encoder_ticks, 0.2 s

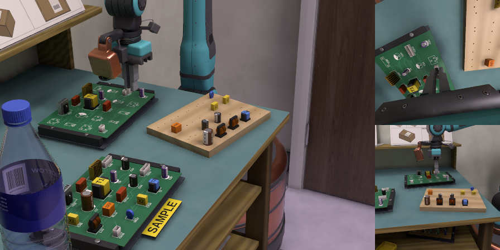R joints -16 -8 110 0 77 14, 554 142 934, 0 1 -100, -3 100 1, 8. Camera 1655 1109 1582, -72 -52 -46, -58 82 -2
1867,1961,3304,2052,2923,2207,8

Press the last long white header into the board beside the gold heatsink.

1948,1930,3326,2049,2938,2087,0
